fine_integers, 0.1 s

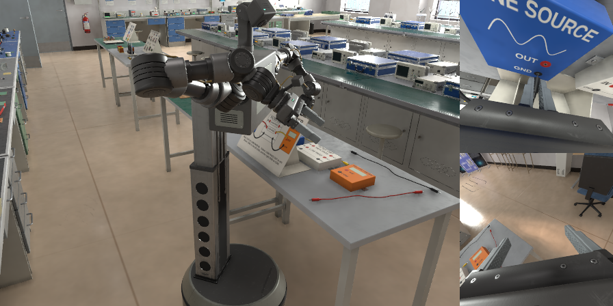R 412 -449 458, 82 8 -57, 6 -100 -6, 110. L 140 453 75, -39 -54 -75, 81 -59 0, 11. Base. Camera 526 -1457 838, -32 85 -42, 94 35 -1
41227,-44933,45791,-27210,-348,-14118,11000,13964,45315,7493,23778,12138,-9072,1118,0,0,0

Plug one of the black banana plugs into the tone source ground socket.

41268,-44904,45780,-27212,-350,-14117,11000,14060,45336,6641,23797,12136,-9036,20,1,1,2
